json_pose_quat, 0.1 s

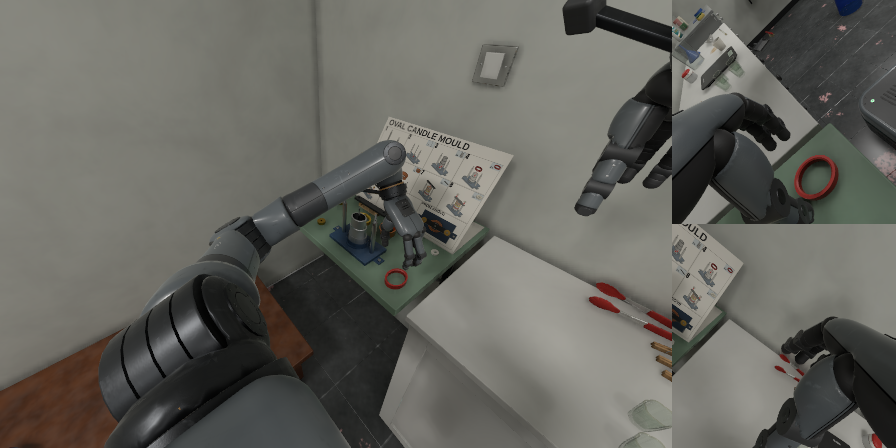R 501 69 393, 0 0 -100, 100 0 0, 96, tips 17 -13 122, 29 106 124, 6 107 125, -18 107 121. L 502 314 93, 0 0 -100, 13 99 0, 68, tips 17 -5 123, 27 -89 124, 6 -89 125, -13 -40 66. Camera 105 66 542, 49 60 -63, 77 -64 0
{"right": {"position": [0.501, 0.069, 0.393], "rotation": [0.000, 0.707, 0.707, 0.000], "gripper": 0.096, "thumb": [0.017, -0.013, 0.122], "index": [0.029, 0.106, 0.124], "middle": [0.006, 0.107, 0.125], "ring": [-0.018, 0.107, 0.121]}, "left": {"position": [0.502, 0.314, 0.093], "rotation": [0.001, 0.065, 0.998, -0.002], "gripper": 0.068, "thumb": [0.017, -0.005, 0.123], "index": [0.027, -0.089, 0.124], "middle": [0.006, -0.089, 0.125], "ring": [-0.013, -0.040, 0.066]}}

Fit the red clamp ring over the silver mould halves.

{"left": {"position": [0.501, 0.300, 0.062], "rotation": [0.001, 0.173, 0.985, -0.002], "thumb": [0.017, -0.004, 0.123], "ring": [-0.013, -0.041, 0.066]}}
